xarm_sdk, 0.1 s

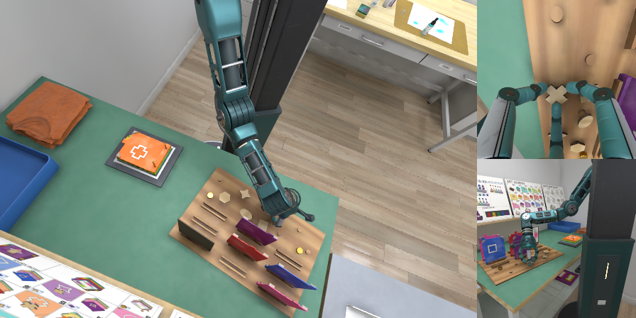R -89 420 31, 0 0 -100, 98 22 0, 37, tips 0 -26 152, 24 14 152, -24 14 152. Base. Camera 215 558 863, -25 -39 -89, -95 26 15
arm.set_servo_cartesian([-89.4, 420.2, 31.3, -179.9, -0.1, 102.8])
arm.set_gripper_position(213)
arm.move_thumb(0.0, -25.9, 152.5)
arm.move_index(23.5, 13.6, 152.2)
arm.move_middle(-23.8, 13.7, 152.2)
base.move(0.0, 0.0, 0.0)

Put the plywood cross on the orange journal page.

arm.set_servo_cartesian([-89.2, 420.3, 30.6, -179.9, -0.2, 102.8])
arm.set_gripper_position(164)
arm.move_thumb(0.0, -20.8, 152.5)
arm.move_index(19.5, 11.6, 152.2)
arm.move_middle(-19.8, 11.7, 152.2)
base.move(0.3, 0.0, 0.0)
